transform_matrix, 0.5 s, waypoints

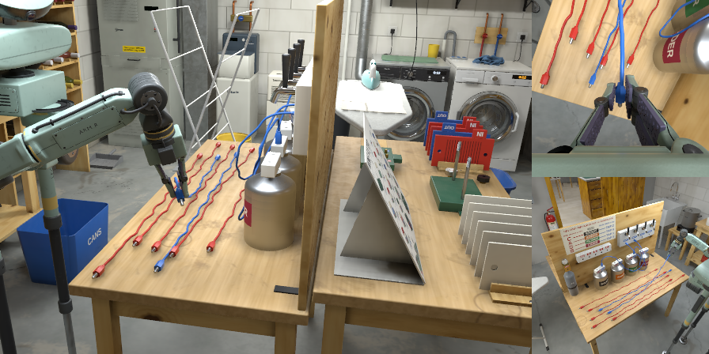R 624 -152 1005, 11 31 -94, 88 41 24, 15. Base. Camera 995 -1189 1458, -15 92 -36, 98 17 3
matrix: -0.464 0.878 0.115 0.624 0.856 0.412 0.313 -0.152 0.227 0.244 -0.943 1.005; gripper: 0.015
base: 0.000 0.000 0.000

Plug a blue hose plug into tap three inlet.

matrix: -0.798 0.572 0.191 0.692 0.520 0.492 0.699 -0.118 0.306 0.656 -0.690 1.127; gripper: 0.000
